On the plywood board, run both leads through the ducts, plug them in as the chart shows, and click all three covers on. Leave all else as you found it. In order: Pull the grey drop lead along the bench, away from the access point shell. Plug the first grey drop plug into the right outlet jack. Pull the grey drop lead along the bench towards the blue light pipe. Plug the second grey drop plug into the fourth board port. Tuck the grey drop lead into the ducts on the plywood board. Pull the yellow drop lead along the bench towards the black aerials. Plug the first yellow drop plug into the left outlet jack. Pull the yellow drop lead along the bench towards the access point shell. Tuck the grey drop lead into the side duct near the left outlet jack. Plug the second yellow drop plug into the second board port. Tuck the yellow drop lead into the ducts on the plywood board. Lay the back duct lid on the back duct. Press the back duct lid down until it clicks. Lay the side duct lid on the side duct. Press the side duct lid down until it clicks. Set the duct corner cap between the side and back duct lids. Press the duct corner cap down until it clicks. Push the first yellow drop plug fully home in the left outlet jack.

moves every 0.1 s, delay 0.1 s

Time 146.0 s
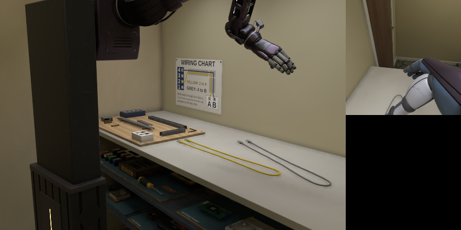C511 R592514538556579524539500408081t513490603i518589604m503590605r489590602l476588586e552435501

hold
hold
hold
hold
hold
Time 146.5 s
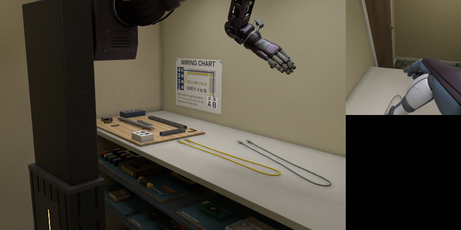C511 R592514537556579524539500408081t513490603i518589604m503590605r489590602l476588586e552435501

hold
hold
hold
hold
Ri499500500m500490501r500495501l500499500
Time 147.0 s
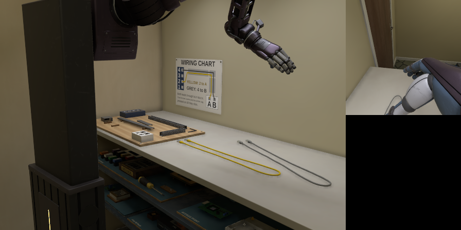C511 R592514537556579524539500408081t513490603i518589604m503590605r489590602l476588586e552435501

Ri497500500m500463490r500472498l501485506
Ri496500500m501450470r501448478l504459500
Ri496500500m502462462r502453460l506447479
Rm502482470r501473458l504462462
Rm501496486r501493476l501485465
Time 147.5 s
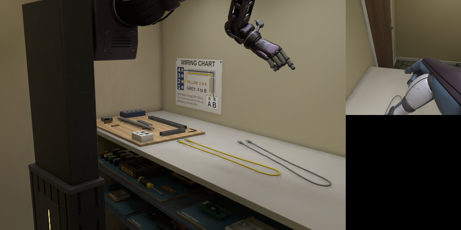C511 R592514537556579524539500408062t513490603i513589604m505539574r491536574l482538578e552435501

Rm500498494r501499490l500500483
Rm500500496r500500496l501501494
Rl501500497
R500498497501502500500r500500498
R502497491502505501500l500500499e499496494
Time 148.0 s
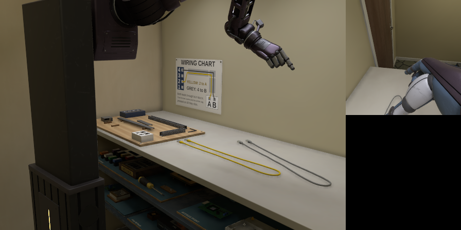C511 R592514537556579524539500408060t513489603i513588604m505537563r492534556l482533551e552435501

R504495483504509501500e498493490
R506493476506512502500e497491485
R507492470508516502500e496490480
R507491464510520502500e494488477
R506491459514525503500e493487472
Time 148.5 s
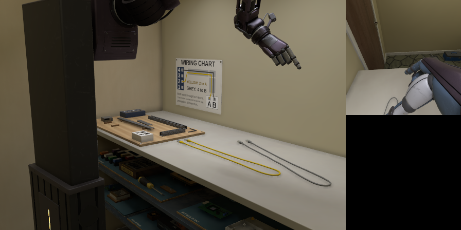C511 R596511525559578520518511402060t513489603i513588604m505537563r492533555l482533550e551432495

R504491456517528504500e491487467
R501493454520531504500e489489464
R498495454524535504500e487491460
R496497456527538503500e486494458
R494500460530540503500e485499455
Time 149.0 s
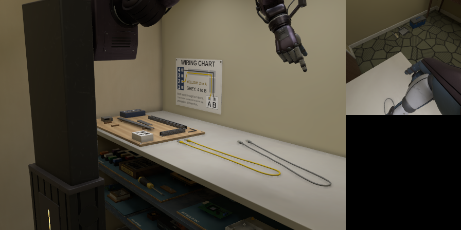C511 R598508504562577515470542414060t513489603i513588604m505537563r492533555l482533550e545425477

R492504465534542504500e484504453
R493507471536544504500e483509454
R495509478538547505500e483515455
R498511485540548506500e485522457
R501512490541549507500e486527459
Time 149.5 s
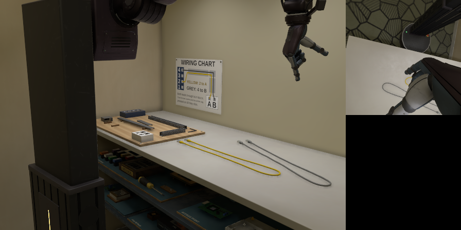C511 R595511485568573510426567509060t513489603i513588604m505537563r492533555l482533550e536428453

R505514495540549509500
R508516499540548511500
R512518503538547513500
R514521506537546515500
R516523508535544518500
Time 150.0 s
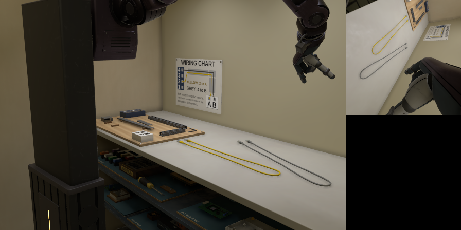C511 R599518483561579508463520591060t513489603i513588604m505537563r492533555l482533550e531445435

R516525511532542520500e504541493
R516527514529540521500e507541498
R514527518526536522500
R512527520523533523500
R511526520519530522500
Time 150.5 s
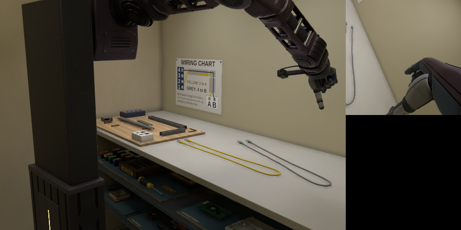C511 R607534490535592520545465582060t513489603i513588604m505537563r492533555l482533550e534465433

R509524522516528522500
R507520521513525521500
R505517520511522520500
R504513518509520518500
R503510516506517516500e513505515
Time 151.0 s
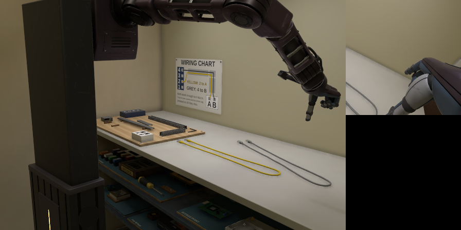C511 R611545500513594533585473545060t513489603i513588604m505537563r492533555l482533550e541474440

R503508514504515514500e513499516
R502505512503513511500e512495515
R501503509502511510500e510495512
R500502507502509508500e506496509
R500501505501507506500e505498507
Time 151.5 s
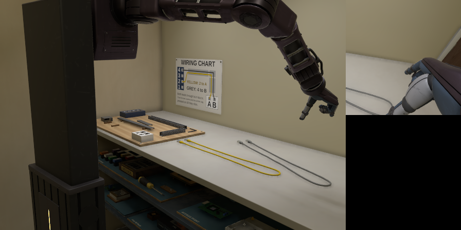C511 R612549507498592539599495516060t513489603i513588604m505537563r492533555l482533550e547474448

R499501503500505504500e503498505
hold
hold
R498499501500500500500
hold
R499499501
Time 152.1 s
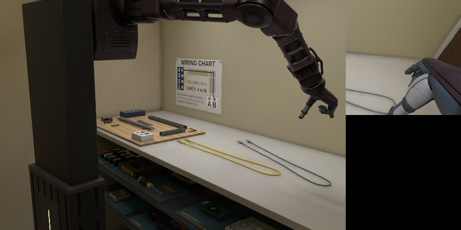C511 R612549508496591540599500510060t513489603i513588604m505537563r492533555l482533550e549473450

R499500501
R499504501e501503501
R498510501e501510501
R499516501e500517500
R499522501e500522500
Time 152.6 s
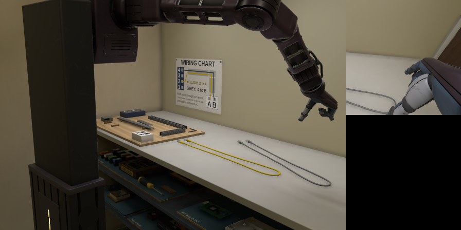C511 R612552509496591540599500510060t513489603i513588604m505537563r492533555l482533550e549475451

R498526501e501525501
R498529501e501526502
R499527501e501525502
R499523501e500523500
R498522500e500523500
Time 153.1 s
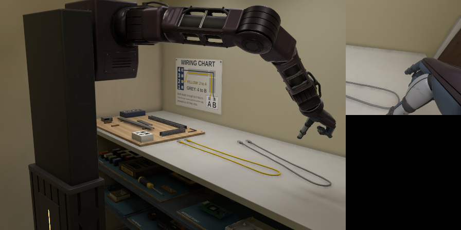C511 R612566509496591540599500511060t513489603i513588604m505537563r492533555l482533550e549488451

R498520500e500522499
R499520500e500522500
R499521501e501523501
R499523501e500523501
R499520501e500520500
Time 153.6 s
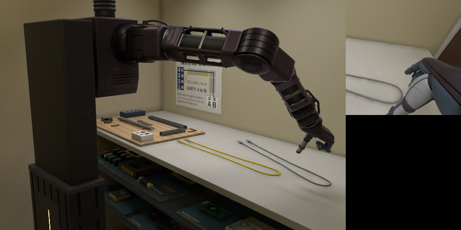C511 R612578509496591540599500510060t513489603i513588604m505537563r492533555l482533550e549500451

R499519501e500520500
R498517501e500520499
R498513500e498518497
R499507500e499510498
hold
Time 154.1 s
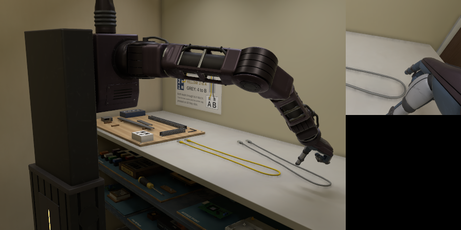C511 R612587508496591540599500510060t513489603i513588604m505537563r492533555l482533550e549510450

hold
hold
R498500501
Rt500502501i500498501
R499501501t500509500i500491498
R499504503t500512497i500488494
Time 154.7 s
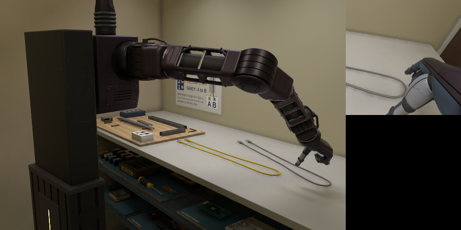C511 R612587509496591540599500510060t513489603i513588604m505537563r492533555l482533550e549511450

R499505504499499500500t500512494i500487488
R499505504i500490488
R500505503499499500500i501490492
R500506503i501490497
R499506504499499499500t499495490i501495500
